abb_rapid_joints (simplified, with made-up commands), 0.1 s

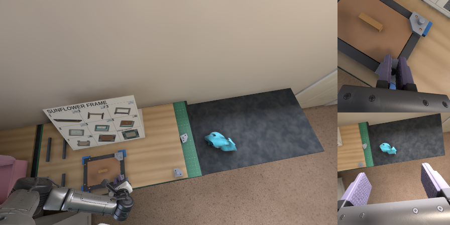R joints 62 120 -36 143 -69 65 12, 277 -401 674, 52 12 -85, 34 -94 8, 94. L joints 6 40 -96 103 -27 -98 -38, 142 259 63, 51 48 -71, 69 -72 0, 12. Torso joints 727. Base. Head 10 68. Camera 215 10 933, 36 6 -93, 17 -99 0
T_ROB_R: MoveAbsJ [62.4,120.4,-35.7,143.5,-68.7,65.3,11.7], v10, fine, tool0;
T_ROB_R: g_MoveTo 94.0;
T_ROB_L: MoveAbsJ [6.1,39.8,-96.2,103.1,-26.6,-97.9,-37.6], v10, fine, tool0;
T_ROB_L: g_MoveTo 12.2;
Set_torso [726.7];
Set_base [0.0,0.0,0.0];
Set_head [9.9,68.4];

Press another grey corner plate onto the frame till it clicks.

T_ROB_L: MoveAbsJ [6.0,39.5,-96.1,102.2,-26.5,-97.3,-37.4], v40, fine, tool0;
T_ROB_L: g_MoveTo 6.3;
Set_head [9.7,68.4];
